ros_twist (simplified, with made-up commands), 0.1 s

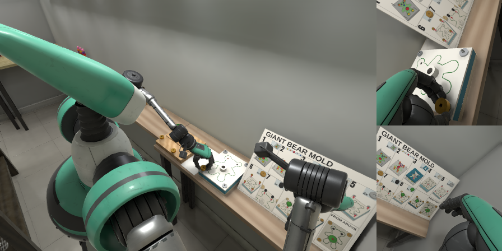R 338 -400 369, 0 0 -100, 100 0 0, 96, tips 15 -12 123, 21 106 124, 4 106 125, -13 107 122, -28 104 102. L 391 50 68, 0 2 -100, -84 55 1, 20, tips 16 -30 124, 24 -65 125, 6 -64 125, -10 -40 59, -21 -39 54. Base. Camera -12 -479 810, 42 68 -60, 83 -55 -3

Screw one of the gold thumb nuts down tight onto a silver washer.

right_twist: {linear: {x: 0.000, y: 0.000, z: 0.000}, angular: {x: 0.00, y: 0.00, z: 0.00}}
right_gripper: {position: 0.096}
right_thumb: {thumb_x: 0.000, thumb_y: 0.000, thumb_z: 0.000}
right_index: {index_x: 0.000, index_y: 0.000, index_z: 0.000}
right_middle: {middle_x: 0.000, middle_y: 0.000, middle_z: 0.000}
right_ring: {ring_x: 0.000, ring_y: 0.000, ring_z: 0.000}
right_little: {little_x: 0.000, little_y: 0.000, little_z: 0.000}
left_twist: {linear: {x: 0.003, y: -0.006, z: -0.001}, angular: {x: 0.05, y: -0.06, z: -0.91}}
left_gripper: {position: 0.005}
left_thumb: {thumb_x: 0.000, thumb_y: 0.000, thumb_z: 0.000}
left_index: {index_x: 0.000, index_y: 0.000, index_z: 0.000}
left_middle: {middle_x: 0.000, middle_y: 0.000, middle_z: 0.000}
left_ring: {ring_x: 0.000, ring_y: 0.000, ring_z: 0.000}
left_little: {little_x: -0.005, little_y: -0.010, little_z: -0.011}
cmd_vel: {linear: {x: 0.000, y: 0.000}, angular: {z: 0.00}}
